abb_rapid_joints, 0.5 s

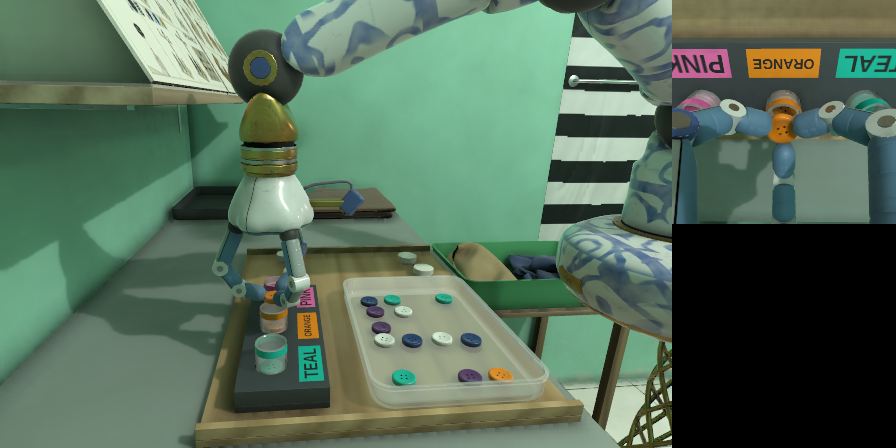R joints -30 59 -30 63 28 65 -66, 639 152 869, -1 -1 -100, 41 91 -1, 19, tips 0 -19 133, 14 8 132, -15 9 132. Torso joints 525. Base. Camera 570 592 1092, 0 -96 -28, -100 0 2
MoveAbsJ [-29.6,59.2,-29.9,62.7,27.8,65.0,-65.6], vmax, fine, tool0;
g_MoveTo 19.0;
Set_thumb [0.0,-18.5,132.5];
Set_index [14.1,8.1,132.3];
Set_middle [-15.4,8.8,131.9];
Set_torso [524.5];
Set_base [0.0,0.0,0.0];

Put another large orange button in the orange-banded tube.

MoveAbsJ [-29.4,59.8,-29.4,63.2,28.2,63.7,-65.9], vmax, fine, tool0;
g_MoveTo 4.2;
Set_thumb [0.0,-15.7,131.0];
Set_index [11.2,6.6,130.2];
Set_middle [-11.3,6.0,129.5];
